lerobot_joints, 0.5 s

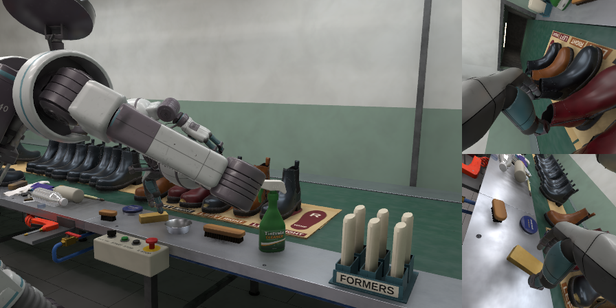R joints 80 46 -79 136 37 -64 17, 485 2 809, 18 -8 -98, 37 93 -1, 70, tips 21 13 153, 30 103 155, 6 103 155. L joints 95 43 -69 109 53 -52 -26, 804 56 970, 63 12 -77, -18 98 0, 70, tips 22 -13 153, 30 -104 155, 6 -103 154. Torso joints 423. Base. Camera -403 -1236 1253, 71 68 -16, 69 -72 1
{"right_j1.pos": 79.5, "right_j2.pos": 46.2, "right_j3.pos": -79.3, "right_j4.pos": 135.8, "right_j5.pos": 37.4, "right_j6.pos": -63.9, "right_j7.pos": 17.0, "right_grip.pos": 58, "right_thumb_x.pos": 21.5, "right_thumb_y.pos": 13.0, "right_thumb_z.pos": 153.3, "right_index_x.pos": 30.1, "right_index_y.pos": 103.1, "right_index_z.pos": 154.7, "right_middle_x.pos": 5.9, "right_middle_y.pos": 102.8, "right_middle_z.pos": 154.6, "left_j1.pos": 95.0, "left_j2.pos": 43.1, "left_j3.pos": -68.5, "left_j4.pos": 109.1, "left_j5.pos": 53.4, "left_j6.pos": -52.3, "left_j7.pos": -26.1, "left_grip.pos": 59, "left_thumb_x.pos": 21.7, "left_thumb_y.pos": -13.1, "left_thumb_z.pos": 153.2, "left_index_x.pos": 29.7, "left_index_y.pos": -103.7, "left_index_z.pos": 154.9, "left_middle_x.pos": 5.9, "left_middle_y.pos": -102.7, "left_middle_z.pos": 154.5, "t1.pos": 422.6, "forward.pos": 0.0, "left.pos": 0.0, "turn_left.pos": 0.0}

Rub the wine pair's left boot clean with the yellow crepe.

{"right_j1.pos": 76.9, "right_j2.pos": 46.7, "right_j3.pos": -80.5, "right_j4.pos": 133.8, "right_j5.pos": 34.2, "right_j6.pos": -60.7, "right_j7.pos": 15.5, "right_grip.pos": 27, "right_thumb_x.pos": 21.6, "right_thumb_y.pos": 31.7, "right_thumb_z.pos": 153.3, "right_index_x.pos": 30.1, "right_index_y.pos": 82.6, "right_index_z.pos": 154.8, "right_middle_x.pos": 5.9, "right_middle_y.pos": 81.3, "right_middle_z.pos": 154.6, "left_j1.pos": 90.5, "left_j2.pos": 42.1, "left_j3.pos": -71.0, "left_j4.pos": 103.9, "left_j5.pos": 49.6, "left_j6.pos": -45.5, "left_j7.pos": -28.1, "left_grip.pos": 37, "left_thumb_x.pos": 21.5, "left_thumb_y.pos": -17.8, "left_thumb_z.pos": 153.4, "left_index_x.pos": 29.6, "left_index_y.pos": -86.3, "left_index_z.pos": 154.9, "left_middle_x.pos": 6.0, "left_middle_y.pos": -87.2, "left_middle_z.pos": 154.5, "t1.pos": 422.5, "forward.pos": 0.0, "left.pos": 0.0, "turn_left.pos": 0.0}
